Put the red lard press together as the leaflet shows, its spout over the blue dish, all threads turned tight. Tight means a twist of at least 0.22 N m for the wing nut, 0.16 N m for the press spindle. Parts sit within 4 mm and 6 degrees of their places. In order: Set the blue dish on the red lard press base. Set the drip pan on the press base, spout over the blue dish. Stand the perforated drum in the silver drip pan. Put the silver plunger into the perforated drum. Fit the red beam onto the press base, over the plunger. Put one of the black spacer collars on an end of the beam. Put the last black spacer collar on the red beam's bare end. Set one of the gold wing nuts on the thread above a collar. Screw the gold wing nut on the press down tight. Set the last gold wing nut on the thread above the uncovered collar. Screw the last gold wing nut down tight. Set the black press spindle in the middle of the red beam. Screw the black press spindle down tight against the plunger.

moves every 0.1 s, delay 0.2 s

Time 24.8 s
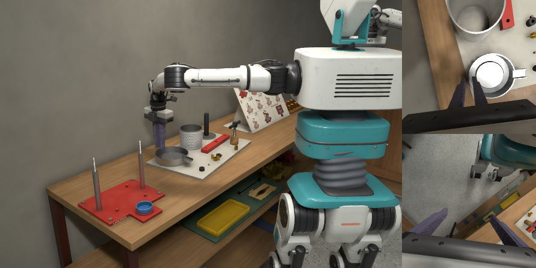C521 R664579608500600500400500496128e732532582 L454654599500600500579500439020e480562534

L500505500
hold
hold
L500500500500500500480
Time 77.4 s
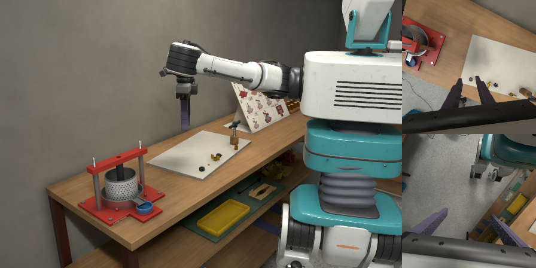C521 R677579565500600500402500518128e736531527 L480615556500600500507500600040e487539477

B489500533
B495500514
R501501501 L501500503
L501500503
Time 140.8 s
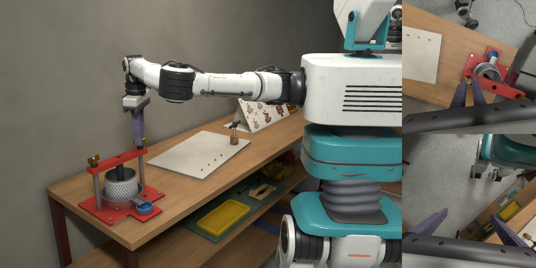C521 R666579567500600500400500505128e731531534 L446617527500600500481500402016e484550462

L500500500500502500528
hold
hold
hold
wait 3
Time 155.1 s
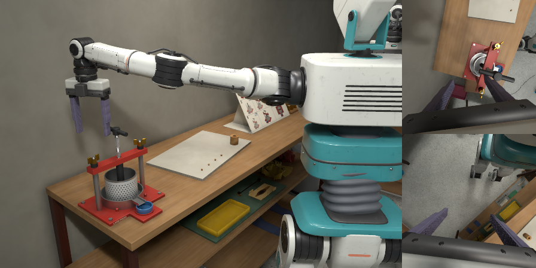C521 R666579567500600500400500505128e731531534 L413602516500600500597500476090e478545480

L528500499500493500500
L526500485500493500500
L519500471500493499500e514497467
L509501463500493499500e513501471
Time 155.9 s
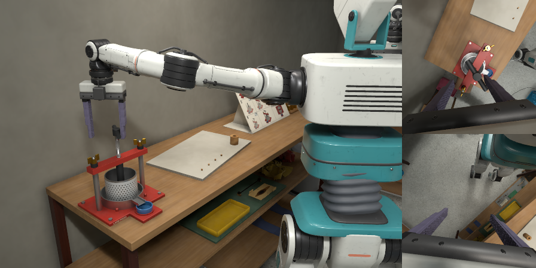C521 R667579566500600500400500505128e731531534 L423603502500600500600500499090e486542461

L473500510499493501500
L480500523499493501500
L491501531500493500500
L502501532500493500500
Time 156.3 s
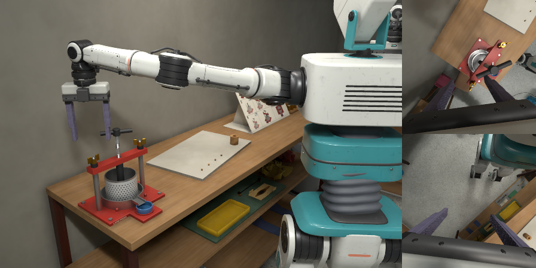C521 R666579566500600500400500505128e731531534 L412603504500600500600500510091e480543474

L514501526500493501500
L524500515500493501500
L529500498500492500500
L529500485500492500500e515497464
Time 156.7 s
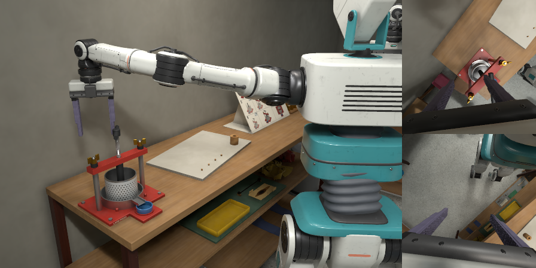C521 R666579567500600500400500505128e731531534 L417603515500600500598500520090e480542474

L523500472501493499500e517498464
L513501463501493499500e517497469
L500500462500493499500e511498481
L489500468500493499500e503500494
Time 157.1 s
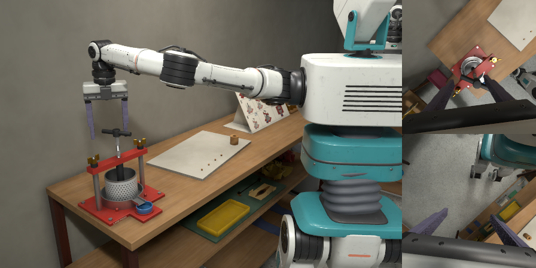C521 R667579566500600500400500505128e731531534 L427604502499600501594500533090e488541459

L479501481499493499500e494503509
L472501494499493500500
L472501510499493500500
L477501522499493501500
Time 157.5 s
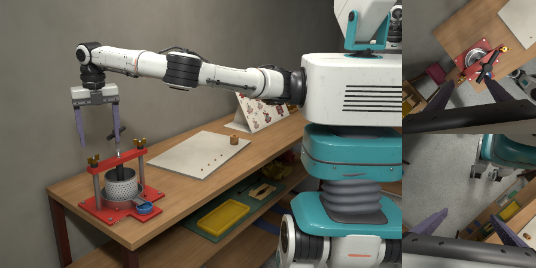C521 R667579566500600500400500505128e731531534 L419604495500600501591499542090e486542462

L488501530500493501500
L499501531500493501500
L513501524500493501500
L524500515500492500500
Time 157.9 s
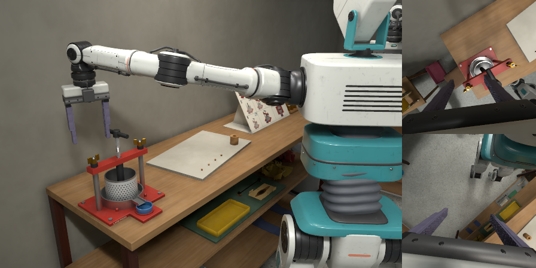C521 R666579567500600500400500505128e731531534 L413604507500600500586500552090e480543474

L531500500501492500500
L533500486501493500500
L528501473500493499500e520497464
L519501466500493499500
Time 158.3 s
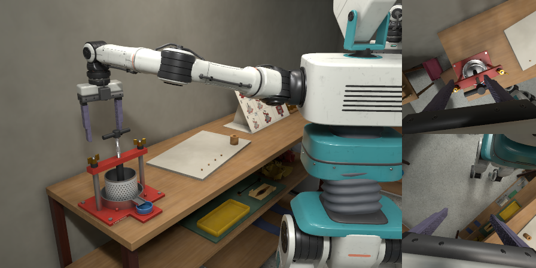C521 R666579567500600500400500505128e731531534 L425605507499600500579501561090e486539462

L505501466500493499500
L491500471500493499500
L479500482500493499500
L472501494500493499500
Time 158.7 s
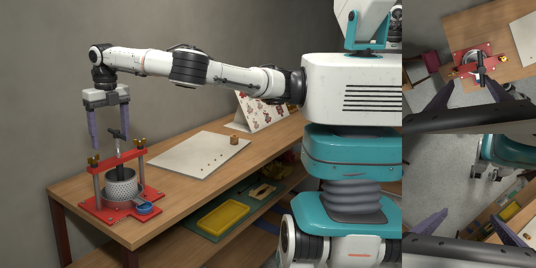C521 R667579566500600500400500505128e731531534 L428605494500600500572500570090e492539453

L471501508499493500500
L474501520499493501500
L485501528500493501500
L499501530500493501500
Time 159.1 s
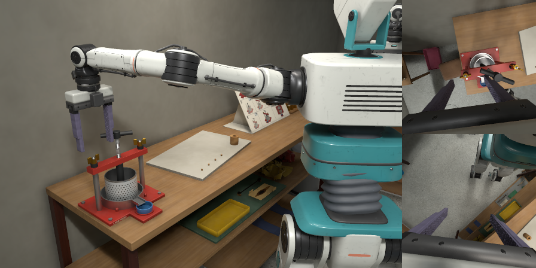C521 R666579567500600500400500505128e731531534 L416605497501600500563499578090e485541465

L514500524500493501500e501499498
L526500516500493500500e509497484
L533500503500492500500e516493473
L536500490501492500500e520492467
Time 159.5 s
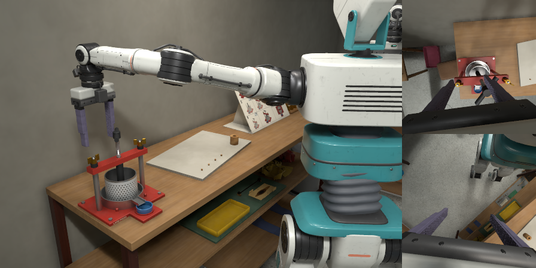C521 R666579567500600500400500505128e731531534 L421605506500600500555500584090e485540465

L532501477501493499500
L523501474500494499500
L513501493500496499500
L504500516
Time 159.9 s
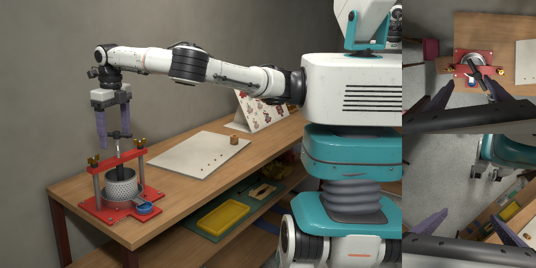C521 R667579566500600500400500505128e731531534 L435606498499600500545500589090e494537452

L493500528
L485500528
L489501517
L496500505
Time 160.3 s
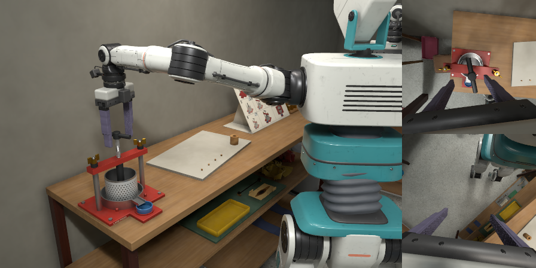C521 R666579567500600500400500505128e731531534 L433606508500600500544500590090e489537458

hold
L500500499500500500460
L500500500500500500460
L500500500500500500460
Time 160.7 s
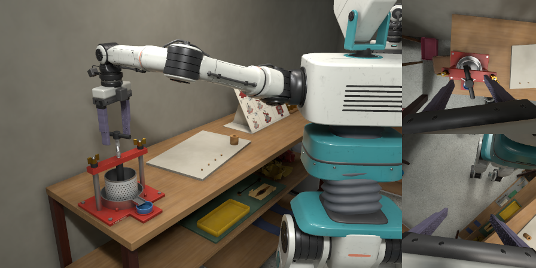C521 R667579566500600500400500505128e731531534 L432606509500600500544500590090e488537460

hold
hold
L500500500500500500460
L500500500500500500460
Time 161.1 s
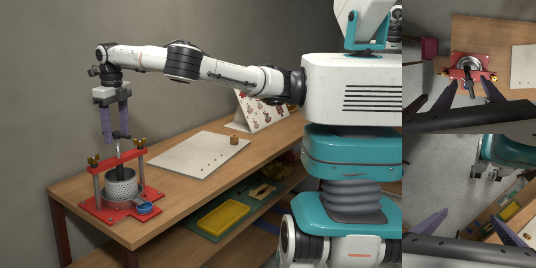C521 R667579566500600500400500505128e731531534 L432606509500600500544500590050e488537460

L500500500500500500460
L500500500500500500460
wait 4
L500500500500500500460
L500500500500500500473
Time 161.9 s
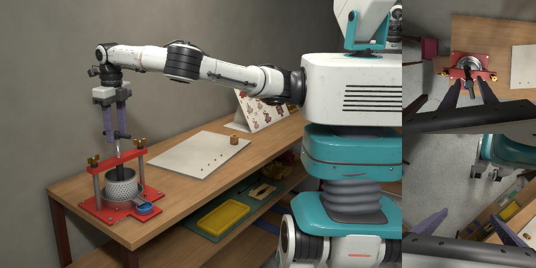C521 R666579567500600500400500505128e731531534 L432606509500600500544500590027e488537460

hold
L500500499500503500500
L500500499500517500500
L499500499500531500500e498507499
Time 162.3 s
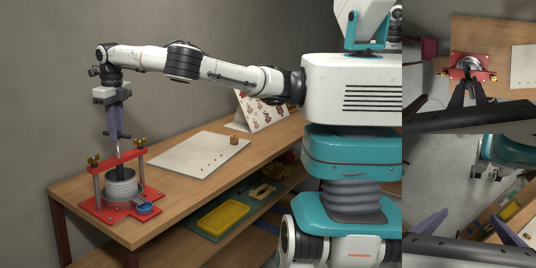C521 R667579567500600500400500505128e731531534 L432606509500600500546499589023e488537460

L499500499500537500500
L500500499500539500500
L500500499500540500500
L500500499500537500500e499507499
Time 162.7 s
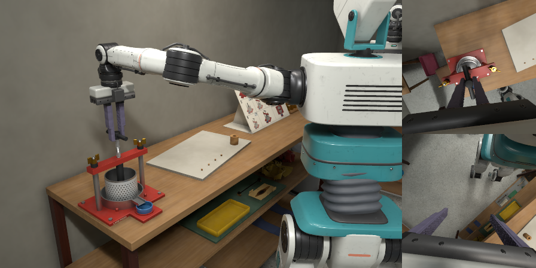C521 R666579567500600500400500505128e731531534 L431606509500600500584500555023e488539459

L500500499500523500500
hold
L499500500500506500500
hold
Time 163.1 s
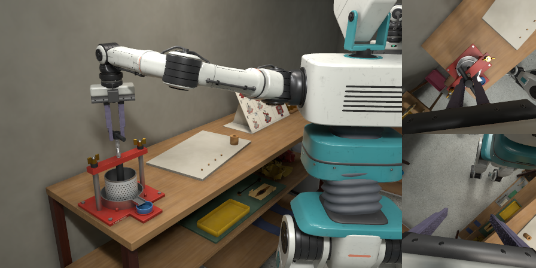C521 R667579567500600500400500505128e731531534 L432606509500600500596500527025e488541459

hold
L499500500500512501500
L499500500500518501500
L499500500500514500500
hold
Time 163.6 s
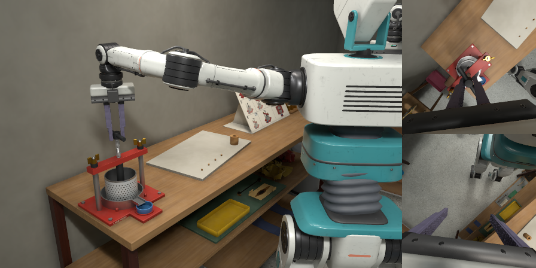C521 R667579567500600500400500505128e731531534 L432606509500600501598500520027e488541459

hold
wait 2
L500500499499507500531
hold
hold
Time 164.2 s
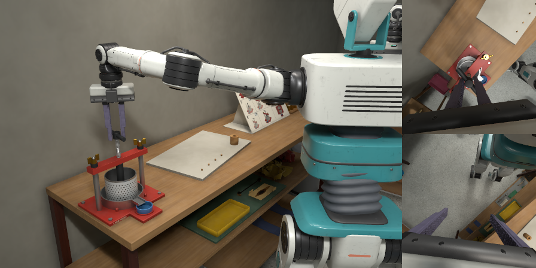C521 R667579567500600500400500505128e731531534 L432606509500600501599500516029e488541459

L500500500500504500500
hold
hold
L500494500
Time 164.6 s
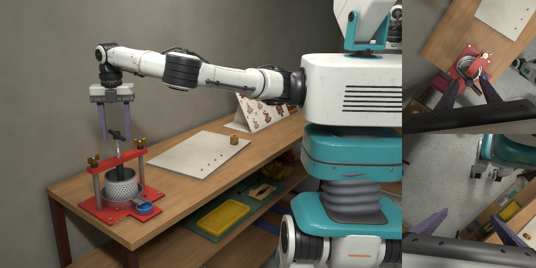C521 R666579567500600500400500505128e731531534 L431606509500600500599500511060e488541459

L500485500
L500475500
L500468500
L508469499500500500508
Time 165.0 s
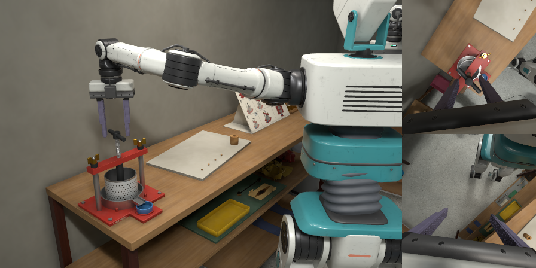C521 R666579567500600500400500505128e731531534 L431599509500600500599500510060e488539460

L521475498e508495489
L534484497500500500520e514496480
L543494496e519497474
L547499495500500500511
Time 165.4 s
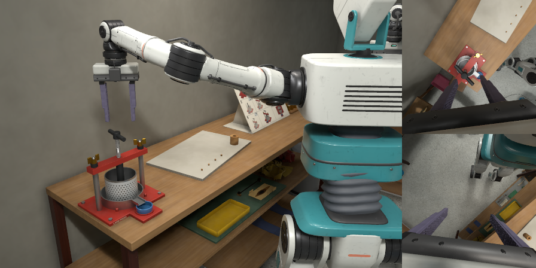C521 R666579567500600500400500505128e731531534 L440588508500600500599500510080e492536455

L548501495
L544501496500500499507
L536501497
L526501498e509505490
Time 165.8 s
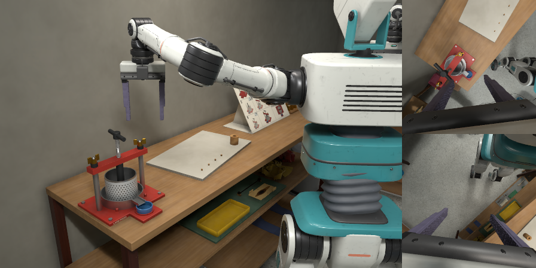C521 R667579566500600500400500505128e731531534 L460588506498600500599502510098e501535444

L517500499e503510493
L510500499e500509496
hold
L500500500500500499503
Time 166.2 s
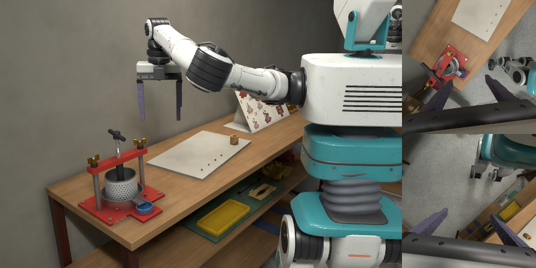C521 R666579567500600500400500505128e731531534 L469588505499600500599501510098e504538441

hold
hold
hold
hold
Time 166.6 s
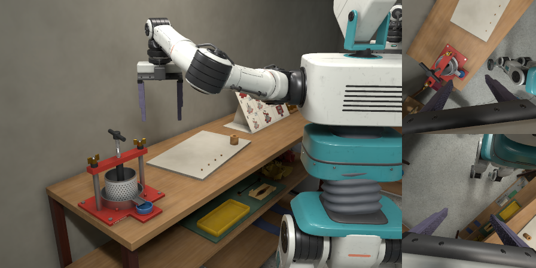C521 R666579567500600500400500505128e731531534 L469588505500600500599500510101e503538441

hold
hold
hold
hold
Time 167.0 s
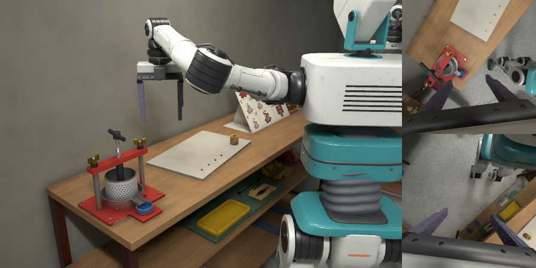C521 R666579567500600500400500505128e731531534 L469588505500600500599500510101e503538441

hold
hold
hold
hold
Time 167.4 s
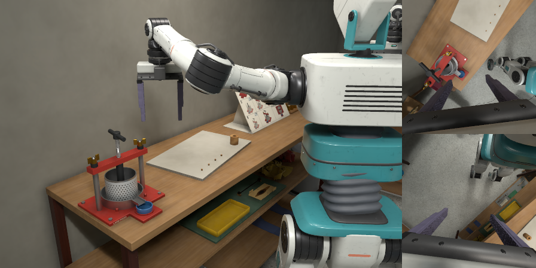C521 R666579567500600500400500505128e731531534 L469588505500600500599500510101e503538441

done
